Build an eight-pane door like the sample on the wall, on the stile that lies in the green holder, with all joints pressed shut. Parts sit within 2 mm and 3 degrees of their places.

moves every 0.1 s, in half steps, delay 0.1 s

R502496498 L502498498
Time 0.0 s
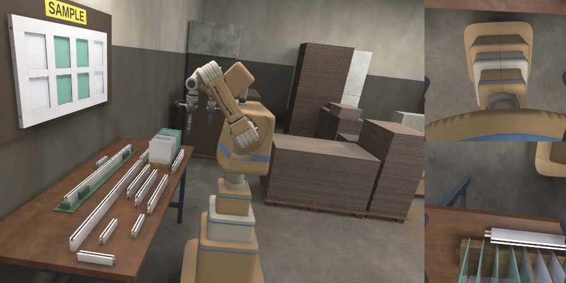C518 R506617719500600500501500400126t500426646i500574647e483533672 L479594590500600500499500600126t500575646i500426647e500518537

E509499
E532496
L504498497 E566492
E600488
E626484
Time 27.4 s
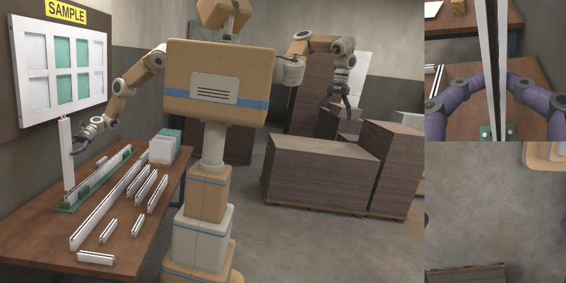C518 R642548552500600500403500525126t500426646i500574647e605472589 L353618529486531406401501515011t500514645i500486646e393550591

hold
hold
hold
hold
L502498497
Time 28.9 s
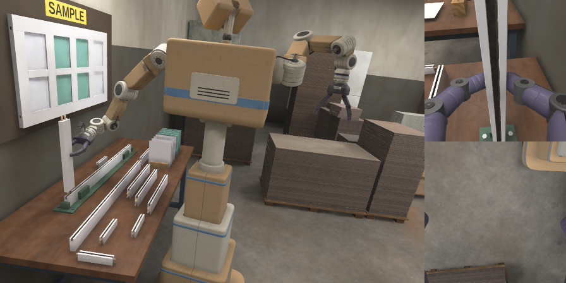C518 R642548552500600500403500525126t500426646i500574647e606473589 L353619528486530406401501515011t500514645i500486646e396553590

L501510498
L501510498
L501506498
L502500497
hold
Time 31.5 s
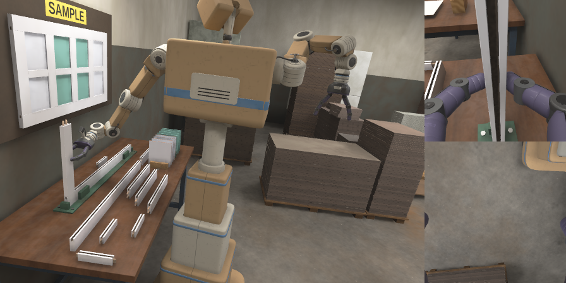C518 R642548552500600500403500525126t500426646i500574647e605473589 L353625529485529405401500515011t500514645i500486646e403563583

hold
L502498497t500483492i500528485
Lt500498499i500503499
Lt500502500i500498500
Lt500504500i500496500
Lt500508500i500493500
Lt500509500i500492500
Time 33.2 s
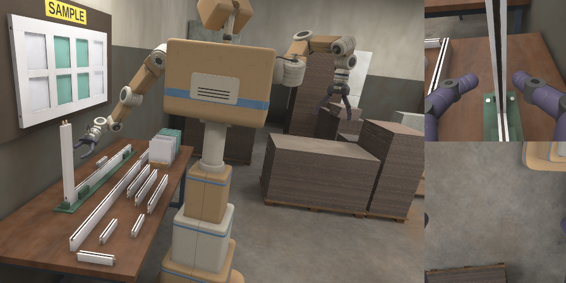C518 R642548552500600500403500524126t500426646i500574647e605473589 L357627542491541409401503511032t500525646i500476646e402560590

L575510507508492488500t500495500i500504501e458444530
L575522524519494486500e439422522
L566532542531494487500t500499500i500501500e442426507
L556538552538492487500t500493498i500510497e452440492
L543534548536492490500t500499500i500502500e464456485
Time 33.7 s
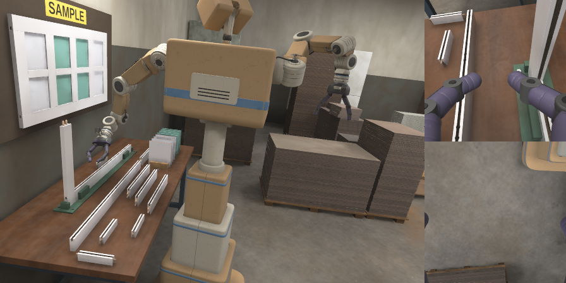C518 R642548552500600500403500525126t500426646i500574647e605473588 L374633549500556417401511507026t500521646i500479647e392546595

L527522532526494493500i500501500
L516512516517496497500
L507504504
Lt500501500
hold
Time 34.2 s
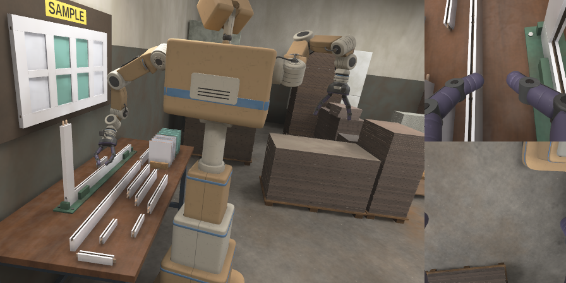C518 R642548552500600500403500525126t500426646i500574647e605473589 L379639556505568427401514506022t500519646i500481646e386539593

hold
B501500500
B503501500
B507501500
B512502500
B516503500
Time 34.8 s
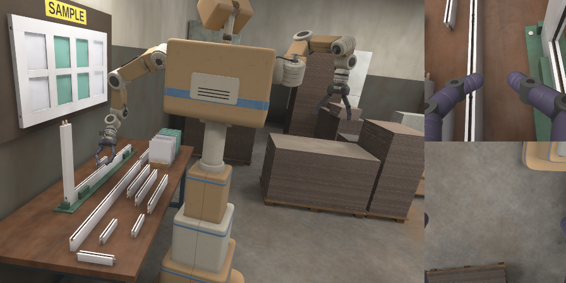C518 R642548553500600500403500525126t500426646i500574647e605473590 L379639557505569427401514506023t500520646i500481646e386539594

B520503499
B525504499
B528505500
B532505500
B535505499
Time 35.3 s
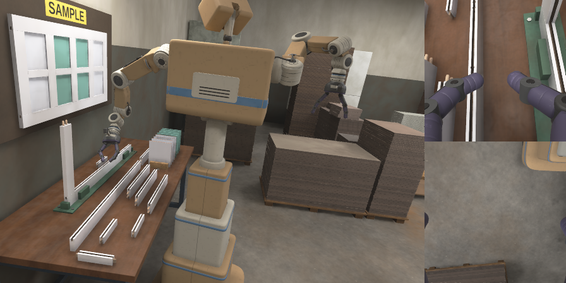C518 R643548564500600500403500525126t500426646i500574647e606473601 L380639569505568427401514506023t500520646i500481646e387539606

B539506499
B541507499
B545508499
B546508499
B549508500
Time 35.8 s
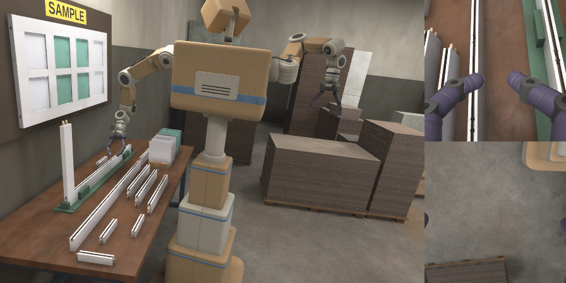C518 R645548584500600500403500525126t500426646i500574647e608473621 L382639589505568427401514507023t500520646i500481646e389539626

B550508500
B551508499
B552509499
B552509499
B552509499
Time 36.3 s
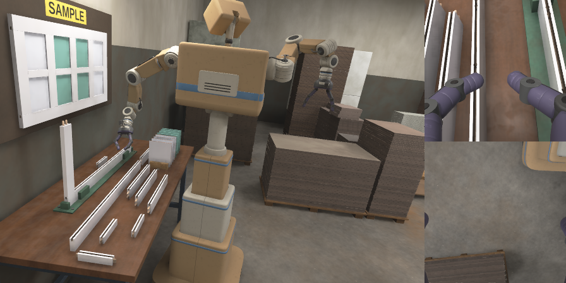C518 R648548610500600500403500525126t500426646i500574647e611473647 L384639616505568427401514507023t500520646i500481646e392539653

B551508499
B553508499
B551508499
B550509499
B548508499
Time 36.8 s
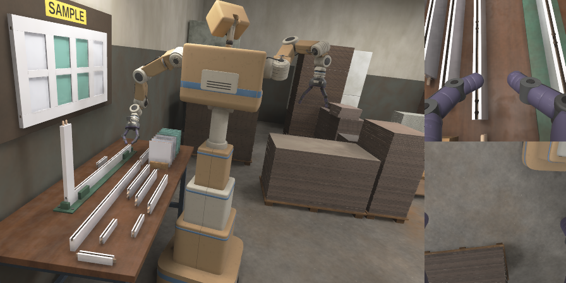C518 R650548637500600500403500526126t500426646i500574647e614473674 L387639644505568427401514507023t500520646i500481646e394539680

B546507499
B543507499
B541507499
B538506500
B536506500
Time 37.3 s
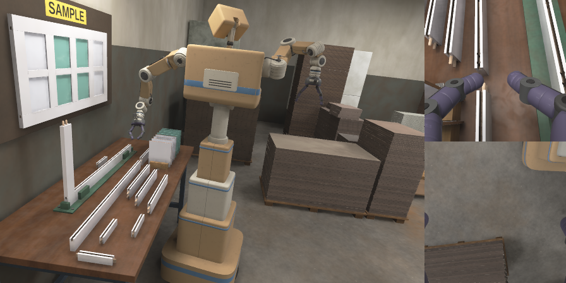C518 R652548660500600500403500526126t500426646i500574647e616473697 L389639668504568427401514507023t500520646i500481646e397539704

B533506499
B528505499
B524504500
B520503500
B517503500
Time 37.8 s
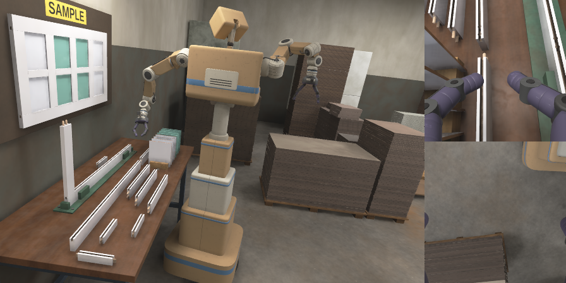C518 R654548676500600500403500526126t500426646i500574647e618473713 L391639684504568427401514508023t500520646i500481646e398539720

B512502500
B507501500
hold
hold
hold
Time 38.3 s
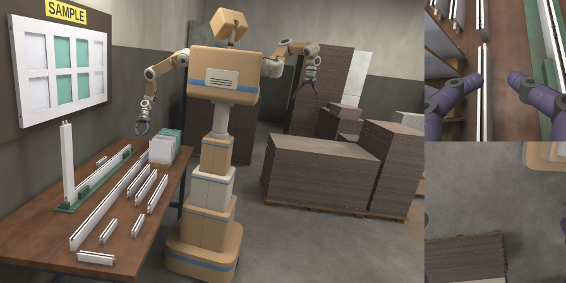C518 R654548682500600500403500526126t500426646i500574647e618472718 L391639690504568427401514508023t500520646i500481646e399539726

hold
hold
L506506509508498498500
L514518519520496494500
L527532536534494491500
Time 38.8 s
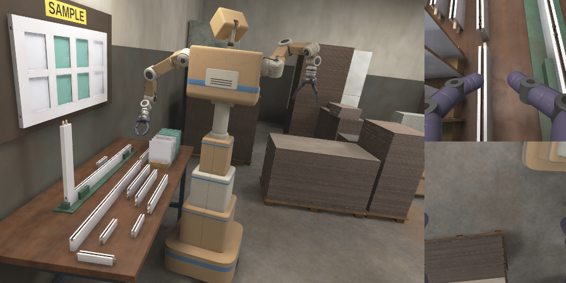C518 R654548682500600500403500526126t500426646i500574647e618473719 L392639690505570429401515507023t500520646i500481646e399539726

L533538552542492491500
L532524550530494494500
L527508539517498496500
L515500521
L506498506
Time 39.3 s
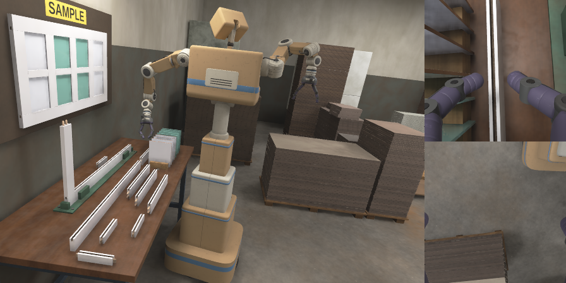C518 R654548681500600500403500526126t500426646i500574647e618473718 L399647701512584448402519508023t500520646i500481646e395534723

hold
hold
L505506496
L510518495501500498500
L518538495
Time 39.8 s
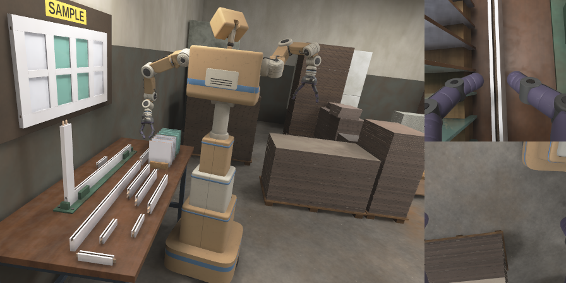C518 R654548681500600500403500526126t500426646i500574647e618473718 L399647702512585449402519508023t500520646i500481646e395534723

L522554495
L519568496
L512572496502498501500
L507566497
L502550497
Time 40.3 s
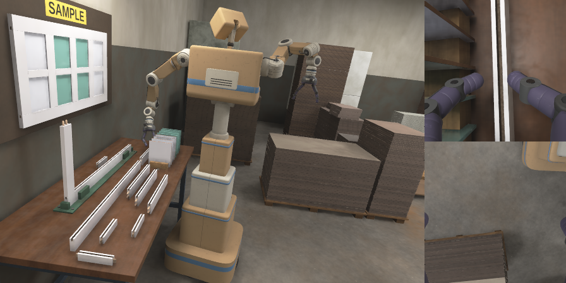C518 R654548681500600500403500526126t500426646i500574647e618473718 L404662702514585449402520507023t500520646i500481646e405549724

L499536497
L501524498
L500512500
hold
hold
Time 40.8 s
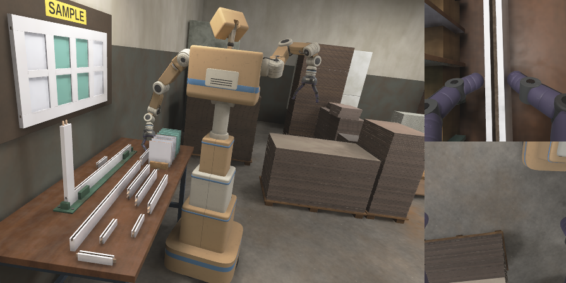C518 R654548681500600500403500526126t500426646i500574647e618473718 L404671702514585449402520507023t500520646i500481646e416561723

Lt500495500i500504500
hold
Lt500495500i500504500
Lt500500499i500505500
Lt500493497i500510496
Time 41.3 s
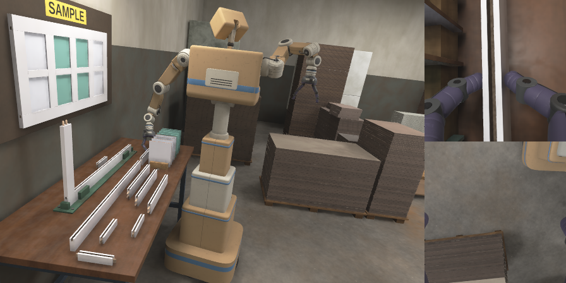C518 R654548681500600500403500526126t500426646i500574647e618473718 L404672702513585449402519507017t500516646i500483647e416561723

Lt500480491i500527487
Lt500469483i500540474
Lt500468481i500542470
Lt500468481i500543470
hold
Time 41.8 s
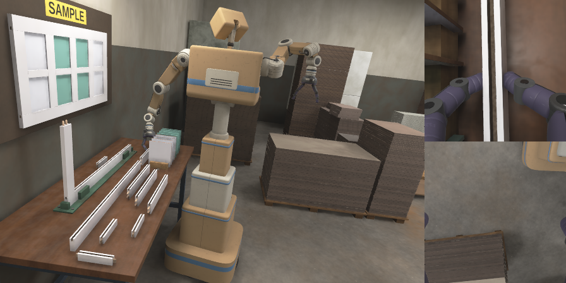C518 R654548681500600500403500526126t500426646i500574647e618473718 L404672702513585449402519507011t500514645i500486646e416561723

Lt500469482
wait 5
L500494500
hold
hold
hold
L499484497
L499468497
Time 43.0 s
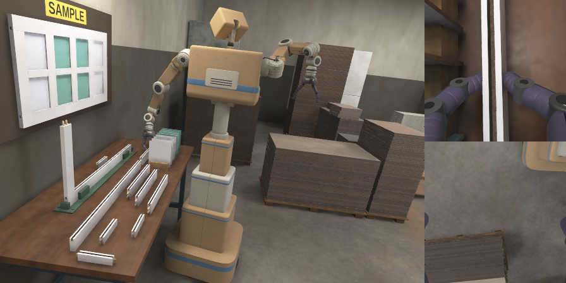C518 R654548681500600500403500526126t500426646i500574647e618473718 L404671702513585449402519507011t500514645i500486646e416560723

L498444499499502502500
L498422499
L489414502
L478418507504500498500
L482426531518500495500
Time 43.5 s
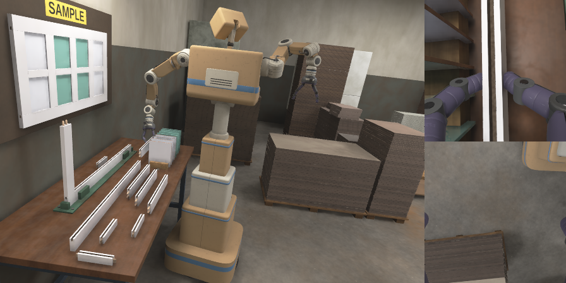C518 R654548681500600500403500526126t500426646i500574647e618473718 L402655703512585449402518508011t500513645i500486646e401544723

L491434558536502492500
L502440585551504491500
L510444599560504489500
L512446606563504488500
L513448609564504489500
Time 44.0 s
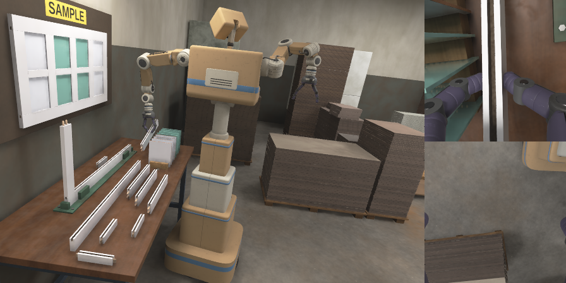C518 R654548681500600500403500526126t500426646i500574647e618473718 L401640723517597485404519519011t500513645i500486646e389520718

L513450609567504489500
L513450609567504489500
L511450605567504489500
L509452604566504490500
L510456599561504490500
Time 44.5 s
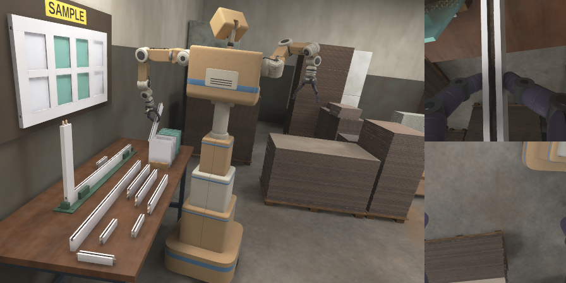C518 R654548681500600500403500526126t500426646i500574647e618473718 L404628752526589539406513532011t500513645i500486646e387510715

L509462585553504492500
L507472559539504495500
L506482535525502497500
L505490515514500497500
L502494504
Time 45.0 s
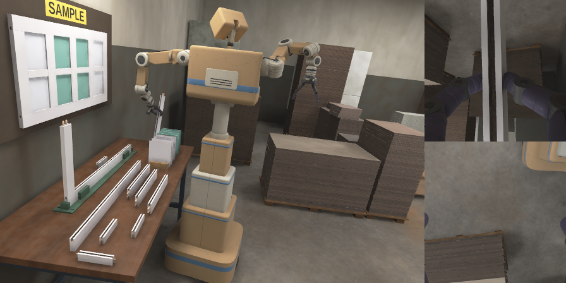C518 R654548681500600500403500526126t500426646i500574647e618473718 L406621770531569565408506538011t500513645i500486646e387517715

L501496498
L501496498502500501500
Lt500470482i500543469
hold
L502496497
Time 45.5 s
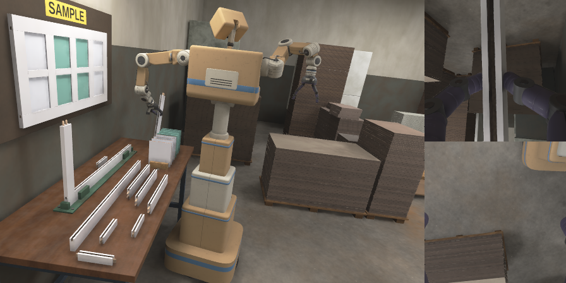C518 R654548681500600500403500526126t500426646i500574647e618473718 L406621770531568566408506538011t500514645i500486646e388518715

B493500506
B480500516
B465499528
B453498537
B444497544
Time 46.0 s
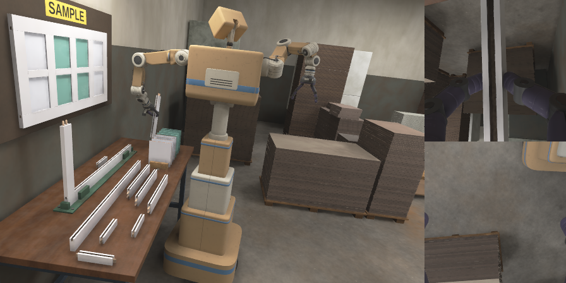C518 R651548680500600500402500520126t500426646i500574647e615472715 L398621754527568568406506532011t500514645i500486646e384518701

B439497547
B437497549
B441497546
B450497539
B460498532
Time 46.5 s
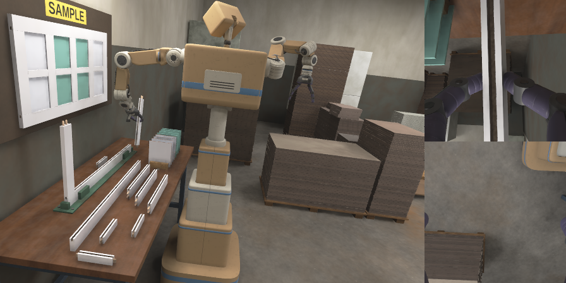C518 R643548669500600500400500504126t500426646i500574647e601473700 L381621701516568572402506516011t500514645i500486646e376518649

B475499520
hold
hold
hold
hold
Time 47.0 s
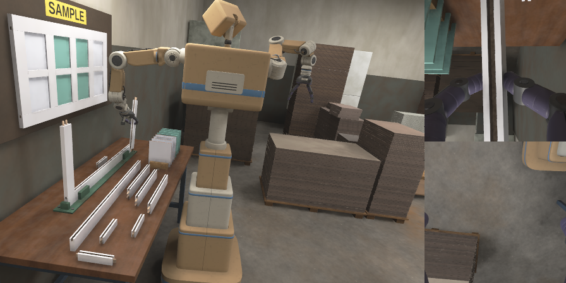C518 R641548667500600500400500499126t500426646i500574647e597473693 L378621687512568572401506512011t500514645i500486646e375518628

hold
hold
hold
hold
hold
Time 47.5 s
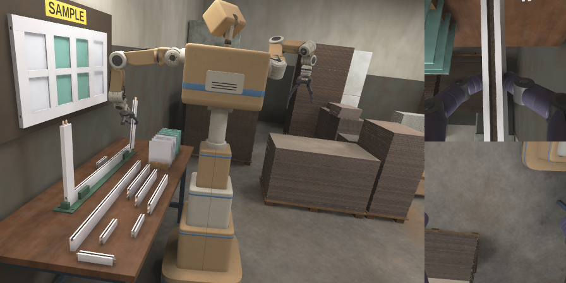C518 R642548667500600500400500499126t500426646i500574647e597473693 L378621686512568572401506512011t500514645i500486646e375518628

hold
L503494497
L510492502503500500500
L522488510506500500500
L540480524510502502500
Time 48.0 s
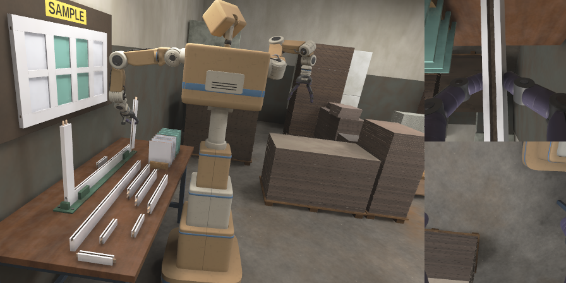C518 R642548667500600500400500499126t500426646i500574647e597473693 L379620687513567573401506512011t500514645i500486646e375518628

L549472534515502502500
L537470536524502503500
L517474531527502503500
L480480523521502503500
L451482517515502502500
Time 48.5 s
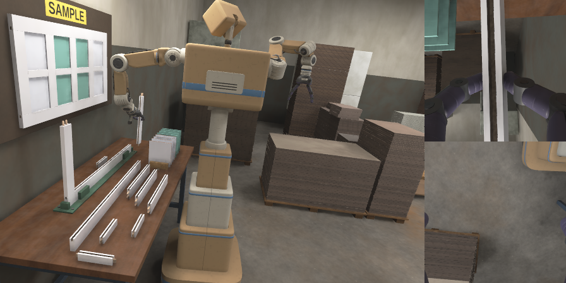C518 R642548667500600500400500499126t500426646i500574647e597473693 L387614696512554583401501514011t500514645i500486646e376522629

L429486510
L423490504
L430496503503498500500
L450502501
L473510500
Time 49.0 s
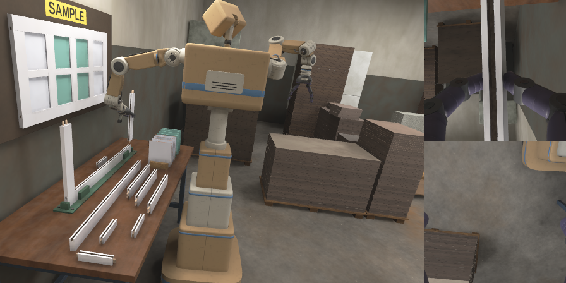C518 R641548667500600500400500499126t500426646i500574647e597473693 L369613699513550586401500515011t500514645i500486646e377526629

L492516499
L501512499
hold
hold
hold
